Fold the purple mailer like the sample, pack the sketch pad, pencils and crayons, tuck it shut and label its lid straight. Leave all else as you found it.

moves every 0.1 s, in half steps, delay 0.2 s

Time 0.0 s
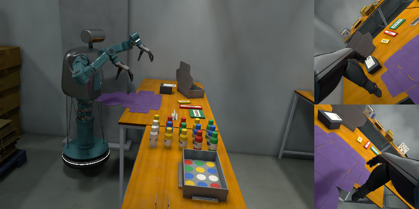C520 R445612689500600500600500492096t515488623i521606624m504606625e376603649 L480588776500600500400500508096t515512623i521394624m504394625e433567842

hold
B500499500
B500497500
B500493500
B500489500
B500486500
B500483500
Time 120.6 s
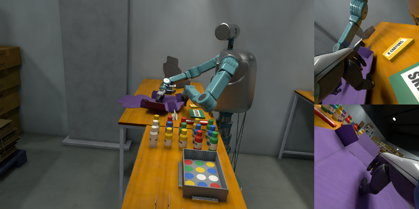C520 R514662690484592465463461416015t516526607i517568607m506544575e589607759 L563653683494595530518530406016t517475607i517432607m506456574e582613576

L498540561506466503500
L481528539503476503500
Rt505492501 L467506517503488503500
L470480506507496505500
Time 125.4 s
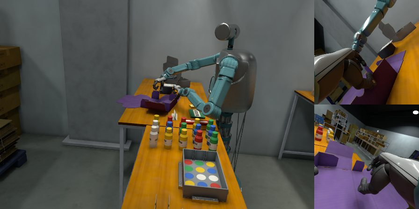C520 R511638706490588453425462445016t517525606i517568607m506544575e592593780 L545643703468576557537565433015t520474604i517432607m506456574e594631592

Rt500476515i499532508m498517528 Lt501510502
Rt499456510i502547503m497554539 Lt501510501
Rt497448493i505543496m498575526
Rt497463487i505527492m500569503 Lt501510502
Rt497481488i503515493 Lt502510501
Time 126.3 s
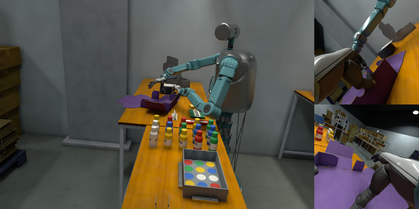C520 R511638706490588453426462445096t514465608i521629607m504630608e592593780 L545643703468576557537565433015t520475604i517432607m506457574e594631592

hold
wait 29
R498502513495514491500t500504505i500495504m500494504
R497502524489526485500
R496500528488528484500t500504504i500495504m500495504e502462523
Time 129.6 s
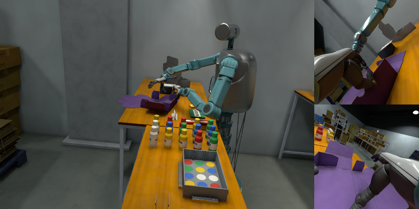C520 R511638706490588453425462446096t515464606i521630607m504630608e592593780 L545643703468576557537565433016t520475604i517432607m506457574e594631592

R497502527488528481500t500503503i500496504m500496504e496452520
R497502527488530481500t500503502i500496503m500496503e492442515
R500502527488530481500t500503502i500497503e494446511
R500500527487528482500i500499500m500501500e511490515
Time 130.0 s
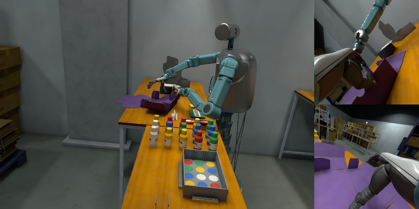C520 R511638711490585448411469467096t515469612i521623613m504624614e592586784 L545643703468576557536565433016t521475604i517432607m506456574e594631592

R499502525487528482500t500503502i500497502m500499501e525530518
R497504527488530481500t500501501i500499501m500500501
R496502528490530482500t500503501i500496502m500498501
R497502530488530484500t500500499i500501499m500499500
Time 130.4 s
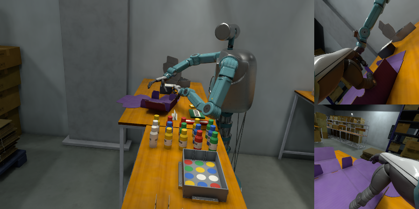C520 R511638716489581443403479489096t515473614i521620615m504622615e594582787 L545643703468576557536565433016t521475604i517432607m506457574e594631592

R499502528487530482500t500499499i500501499m501500500
R499502528487530482500m500501500
R497502527488528484500i500501500
R497504527490528482500
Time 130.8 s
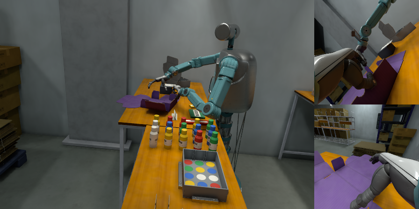C520 R511638722486578438401492512096t514473614i521620614m504621616e599589790 L545643703468576557537565433016t521475604i517432607m506456574e594631592

R499502528488528481500
R500504527487528482500
R500510524489526485500
R502530514493518490500
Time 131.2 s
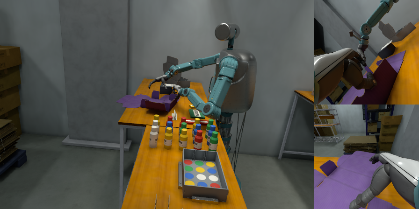C520 R511638727483574435406507533096t515473614i521621615m504622616e602592791 L545643703468576557537565433016t521475604i517432607m506457574e594631592

R503552503
R504566499e502524487
R506566497
R516542497
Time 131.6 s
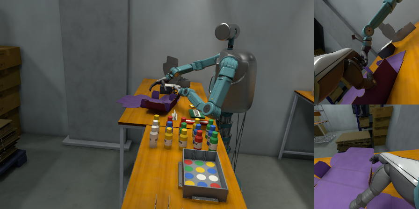C520 R512645729480572434410514542096t515473614i521621615m504622616e604596790 L545643703468576557537565433016t521475604i517432607m506457574e594631592

R527516491
R530490492
R530478489
R533474486i499497502m500497501
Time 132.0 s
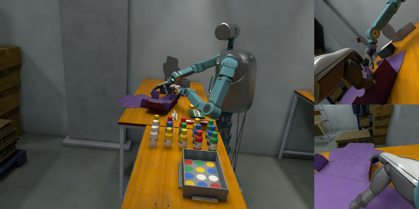C520 R516652728480573434410513542096t515473614i522623613m504624615e606600790 L545643703468576557537565433016t521475604i517432607m506456574e594631592

R533476486i498495503m501497501
R536482483i498494503m501494502
R539486483i498493503
R541488482497498494500m500491503
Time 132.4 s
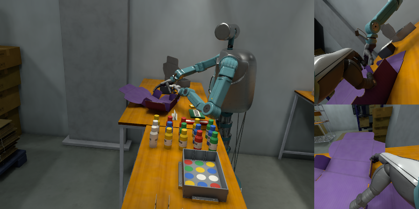C520 R522646726479573434410513542096t515472614i522624613m504627614e610599793 L545643703468576557537565433016t521475604i517432607m506457574e594631592

R541492482496498493500i498495502m500489504
R541498482496498490500i498496502m499487505e509492510
R542502484495498488500m498485505e508492509
R542508484494500487500i497499501m497484506e510498508
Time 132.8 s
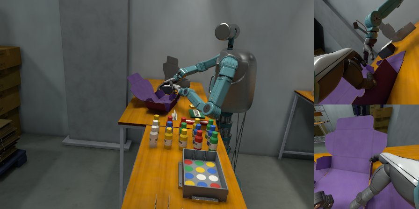C520 R529642723480572434410514542096t515472614i522619615m506628612e613599795 L545643703468576557537565433016t521475604i517432607m506457574e594631592

R539512483494500487500m499488504
R538518485i495498501m501492503
R535524488m502495502
R523528490504504504500i494499500m503497502
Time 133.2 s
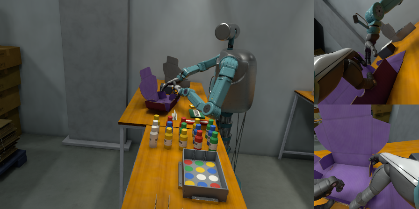C520 R537642720484572432411519542096t515473614i524620615m502616617e615599797 L545643703468576557537565433016t521475604i517432607m506456574e594631592

R512532489509510516500m504498501
R505532487512514522500i493501499m504500501
R501532489512518522500i492501499m504501501
R495530486511524515500i491501498m505503500
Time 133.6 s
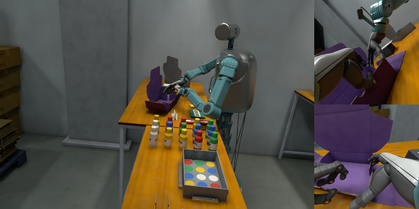C520 R541647718474573437412509547096t515473614i524618616m502615618e619604796 L545643703468576557536565433016t521475604i517432607m506457574e594631592

R491526487508528509500i491501498m505503499
R488524487505528506500i490501498m506504499e488540451
R486522488503528503500i489501499m506504500e484534452
R488518492500520500500m507503500
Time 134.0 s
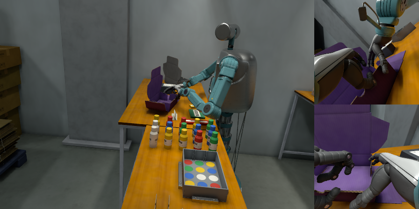C520 R540650715454573449421493561096t515473614i524620615m502618617e621616787 L545643703468576557536565433016t521475604i517432607m506457574e594631592

Ri488500499
Ri488498500
Ri488498500m507498501
Rt502500500i487497500m507497501
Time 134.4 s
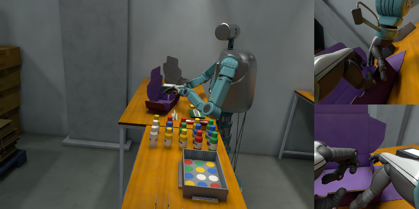C520 R539651714447572455428490569096t514472614i524622614m503624615e619620781 L545643703468576557536565433015t520474604i517432607m506457574e594631592

Rm507496501
Ri487497500
Rt502500500i487497500m508495501
Ri486497500
Rm508494502
Rt503500500i486497500
Ri486497500m508494502
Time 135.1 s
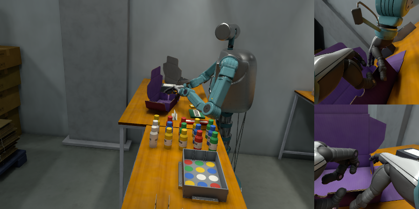C520 R539650714447572456428489569096t514473614i523621614m503624615e619620781 L545643703468576557536565433015t520474604i517432607m506457574e594631592

Rm508493503
Ri485497500
Rm509493503
Rt502499500i485497499m509493502
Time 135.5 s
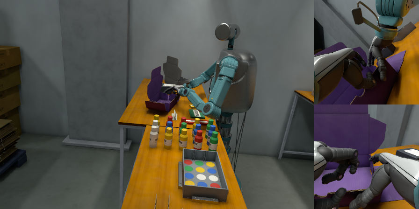C520 R539650714447572456428489569096t515473614i522621615m503623615e619620781 L545643703468576557536565433015t520474604i517432607m506457574e594631592

Rm509492503
Rm509492502
Ri484498499
hold
Rm510492503
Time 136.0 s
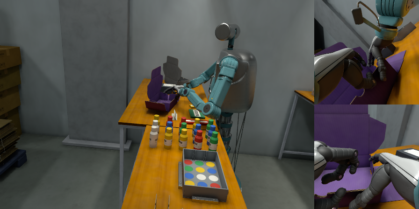C520 R539650714446572456428489569096t516472614i522620615m503622615e619620781 L545643703468576557536565433015t520474604i517432607m506457574e594631592

Ri484498498
Rm510491503
Ri483499498
Rt501500499
hold
Rm511490503
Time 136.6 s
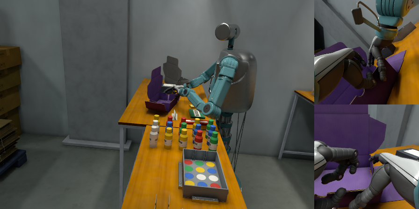C520 R539650714446572456428488569096t516472614i522620615m503622615e619620781 L545643703468576557536565433015t520474604i517432607m506457574e594631592

Rt500498499i482499497
hold
Ri482500497
Rt502499499i481500497
Rm511489503
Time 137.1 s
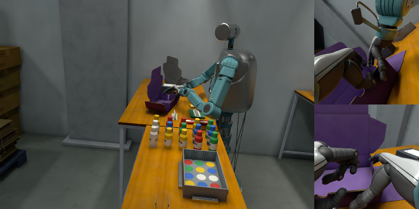C520 R539650714447572456428489569096t515473614i522620615m503622615e619620780 L545643703468576557536565433015t520474604i517432607m506457574e594631592

hold
Rt502500500m512489503
Rt503501500
Ri480501496m512488503
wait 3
R494516503i479501496
Rt504499500m513487504
Rt504499499i479501495
hold
Ri478501495
Rt501496498i478502495m513486504
Rt500496498
Ri477502495
Rt501499499
Ri477502494m514485503
hold
Rt501501500i487500498m508492502 Lt502511502
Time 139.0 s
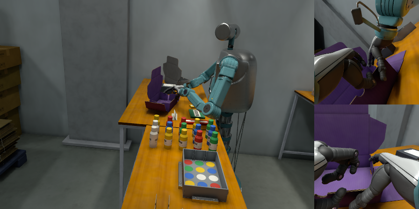C520 R539650714446572456428488569096t515469612i522620615m503623615e619620781 L545643703468576557536565433015t520474604i517432607m506457574e594631592

Rt500505504i495497502m503495502 Lt502511501
Rt500506504i498496502m502496501
Rm501497501
hold
Rt500504502i498498501
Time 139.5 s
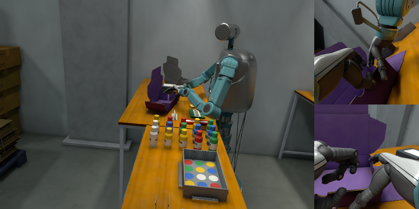C520 R539651714447572456428489569096t515469612i523619616m504622615e619620781 L545643703468576557536565433015t519474604i517432607m506457574e594631592

Lt503511502
Lt503511501
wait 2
Rt499499500i497500500
Rt499498499m500498501
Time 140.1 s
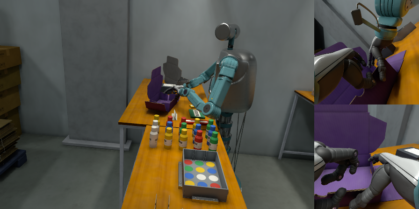C520 R539651714448572455428491569096t515473614i524617617m504622615e619620781 L545643703468576557536565433015t519474604i517432607m506457574e594631592

Ri497501500 Lt503511502
Rt500498499m501499501 Lt503511501
Ri497501499m501499501
Rt500499499
Rt500499499
Rt500501500
Rt500505503i497498501m501496501
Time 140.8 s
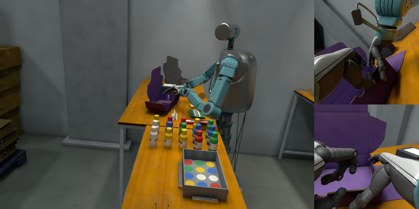C520 R539651714448572455428491569096t515470613i524618617m503623615e619620781 L545643703468576557536565433015t519474604i517432607m506457574e594631592

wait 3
Rt499503502
hold
hold
Rt500500499i497500500m501498501
Rt500499499i497501500
Lt503511502
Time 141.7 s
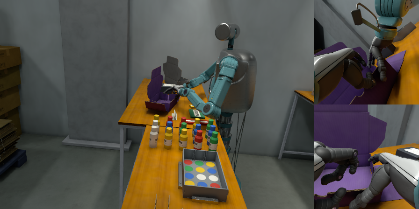C520 R539651714448572455428491569096t516473614i524617617m503622615e619620781 L545643703468576557536565433014t519474604i517432607m506456574e594631592

Rt499497498i497501499m501499501 Lt503511501
Rt499498499
Rt500499499
Rt500502501i497499500m501497501
Rt500505503i497498501
Rm501496501
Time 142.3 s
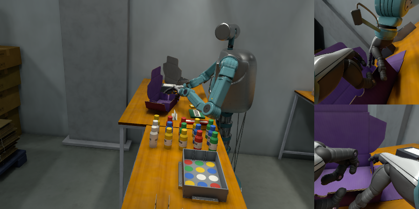C520 R539651714448573455428491569096t515469612i524618616m503623615e619620781 L545643703468576557536565433014t520474604i517432607m506457574e594631592

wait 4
Rt500501500m501498501
Ri498500500
Rt500499499i498501499
hold
Rm501499501
Rt500498499i497501500 Lt502511501
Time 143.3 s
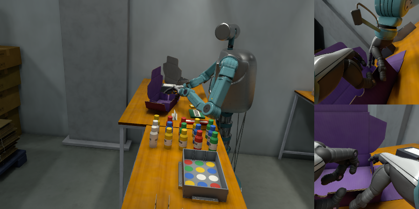C520 R539651714448573455428491569096t515472614i524617617m503622615e619620781 L545643703468576557536565433014t520474604i517432607m506457574e594631592

Rm501498501
Rt500501500i497500500
Ri497499500m501497501
hold
Rt500498499 Lt503511502
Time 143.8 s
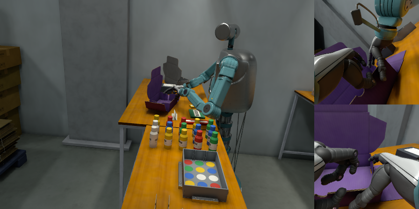C520 R539651714448573455428491569096t516472614i524618617m503623615e619620781 L545643703468576557536565433014t519474604i517432607m506457574e594631592

Ri498501500m501498501 L501524501t503511501
L502502493495502494500
Ri497500500 L501474486490502492500
L497462484483506491500t498503501
L498472486475508487500t496494500
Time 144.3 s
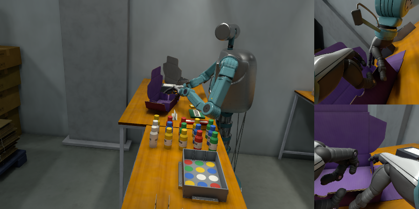C520 R539651714448573455428491569096t516471613i524618617m503623615e619620781 L545643702469578555537563432019t521478605i517432607m506457574e592630592

R497512500 L495484488468510486500t496493499e422450498
Rt499501500 L495488488467512484500t497494500
Rm501497501 L484484471474514489500
L470480446485516495500
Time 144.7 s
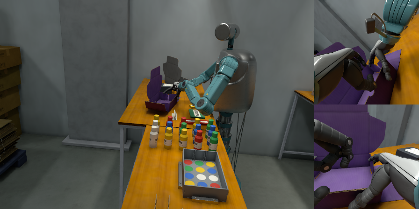C520 R538651714448573455428491569096t516471613i524618617m503623615e619620781 L545637699479588543538548421019t519478606i517432607m506457574e579622590

Rt500499499i497500500m501498501 L455476427493520501500
Rt500497498 L449472417498522504500
L445470412501522504500
Rt500501501 L445470410501520504500
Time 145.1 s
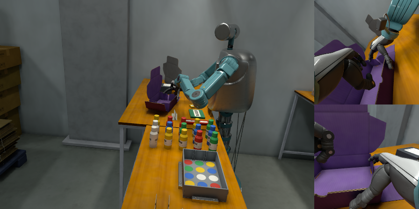C520 R538651714448573455428491569096t515473614i524618617m503623615e619620781 L540633688486594532529535411016t517475606i517432607m506457574e570608582

Rt500505503i497497501m501496502 L445472410501520504500
L443472411501522504500
L445470412501524504500
Rt499504502i497497502m501495503 L447470415501524504500
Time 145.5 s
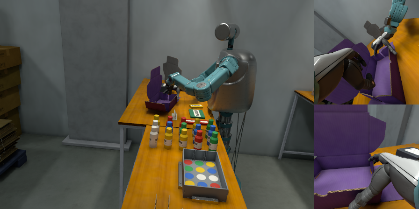C520 R538651714448573455428491569096t516471613i524618617m503623615e619620781 L528626669488593535514536408016t517475606i517432607m506457574e572592568

L466480442500516503500
Rt499502501
Rt499500500i497500500
Rm501498501 L499502501500500500500
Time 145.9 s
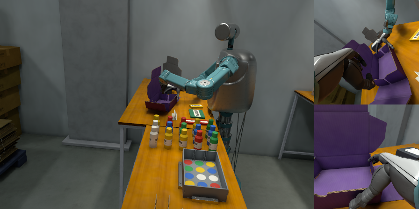C520 R538651714447573456428491569096t516474615i524615619m503621616e619620781 L518620652490592537499537407016t517475606i517432607m506457574e573589566

Rt500499499i497501499
Rt500499499
Rt499498499 L499502501
Rt499497499 Lt500501502i499497504m500500502
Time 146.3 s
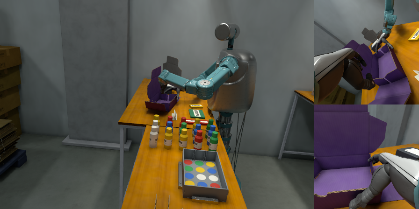C520 R538651714447573456428491569096t516475615i524615618m503621616e619620781 L518620651490592537499537407016t517475606i517432607m506456574e573589566

Lt501509512i499487514m499499517
Lt502523517i501474517m498481539
Lt499532513i504472511m498448546
Lt500527505i505478502m499445532
Lt498514500m500458511
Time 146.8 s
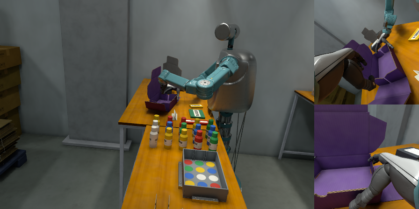C520 R538651714448573456428491569096t516472614i524615618m503621616e619620781 L518620652490592537499537407034t518485618i516417622m505455594e573589566

Lt498506499m500480500
hold
hold
L484514479501506501500t499499500i500504501m500501500
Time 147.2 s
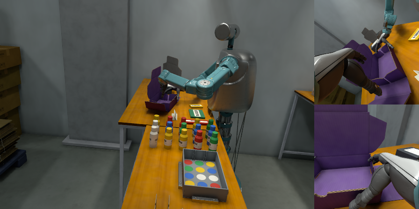C520 R538651714447573455428491569096t516472614i524615618m503621616e619620781 L518620652490592537499537407096t516511624i521395624m504397626e573589566

Ri497501500 L471526459503510506500t500493501i500511501m500508500
L464530452501512507500t500488501i500515501m500512500
L464530452501514507500t500485501i500513500m500512500
L464530452501514507500t500487500i500512500m500512500
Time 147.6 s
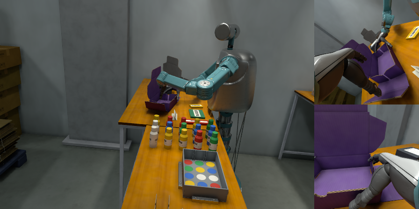C520 R538651714447573455428491569096t516472614i524616618m503621616e619620781 L515623647490592538494538408096t515510624i521400625m504397625e573590566

L464532452501512507500t500488500i500505500m500512500
L464530452501512507500t500494500i500505500m500510500
L464530452501514507500t500495500i500504500m500505500
L464530452501514507500i500503500m500500499
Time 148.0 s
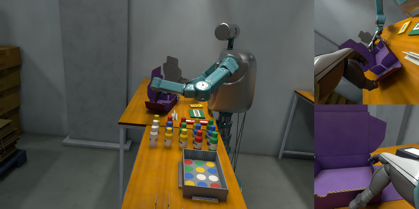C520 R538651714447573456428491569096t516472614i524616618m503622616e619620781 L508629637489591541483539409063t515493624i521416625m504413625e571593570

L464532454501512507500t500489499i500507499m500502499
L476536471501508504500t500499500i500501500m500501500
L488542489501504501500t500493500i500505500m500504501
L497546503503500500500t500504501i500497501m500500501
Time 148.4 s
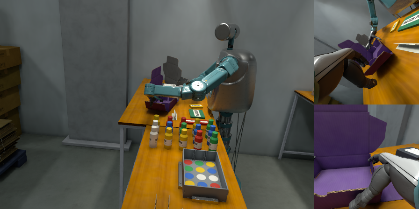C520 R538651714447573456428491569096t516472614i524616618m503622616e619620781 L501635627488589544472539412052t515486624i521420625m504418625e565595577

L502544511504500499500t500503500
L506532524506500497500m500499500
L511516539509500498500
L514498552517498495500e513518499
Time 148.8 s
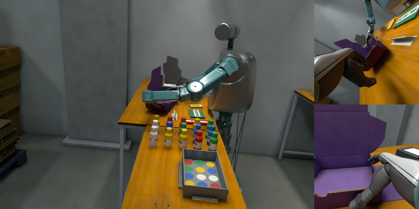C520 R538651714447573456428491569096t516472614i524616618m503622616e619620780 L500644626488588546470541414050t515485625i521420626m504419625e563598582

L518486562527498491500e510520505
L515482567534498490500e506526516
L511484571536498492500
L508488571534498490500
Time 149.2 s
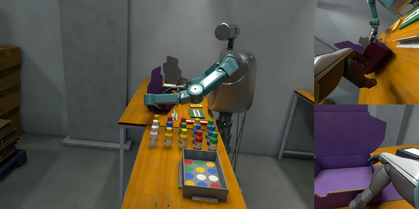C520 R538651714447573456428491569096t516472614i524616618m503622616e619620780 L503644637491582557473553420053t515487624i521419626m504419625e565603583

L506492573533498492500
L510508564531492496500
L513520556525488501500i500499499
L515524546512486508500i501499499
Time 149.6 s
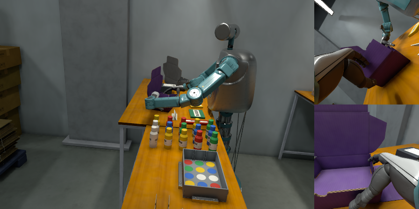C520 R538651714447573456428491569096t516472614i524616618m503622616e619620780 L506640653495565576478573436052t515487624i521420626m504419625e565609590

L514520542501486513500
L517514539486486518500i501501500e536514468
L519508536478486520500
L516506529478490517500
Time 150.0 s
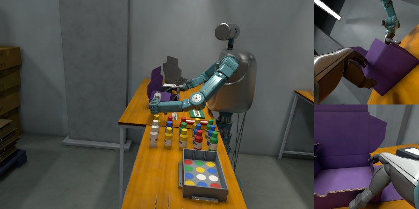C520 R538651714447573456428491569096t516472614i524616618m503622616e619620780 L508644664485556582480579442053t515487624i521418625m504419625e572617593

L510506520480494513500i500501501
L505506514480496510500i500502501
L502506511483498508500
L501504507490498507500
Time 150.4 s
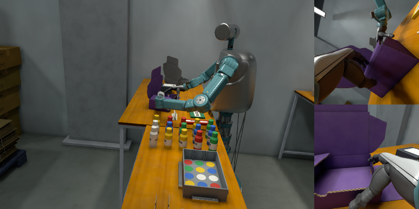C520 R538651714447573455428491569096t516472614i524616618m503622616e619620781 L511645669471565571476567429053t515487624i521418625m504419625e577617586

hold
L499504501
hold
Li500501499
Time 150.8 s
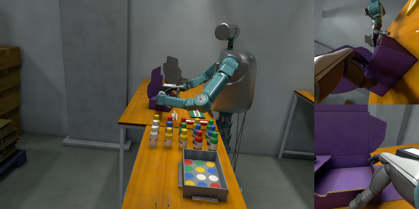C520 R538651714447573456428491569096t516472614i524616618m503622616e619620780 L512645671467569565474559424053t515487624i521419626m504419625e577616584

L499502501499502499500t500497500m500503500
L499506501496502498500t500491500i501500500m500509500
L497510503492502497500t500496500i500503500m500501500
L497512503489504497500t500495499i500505500m500499499
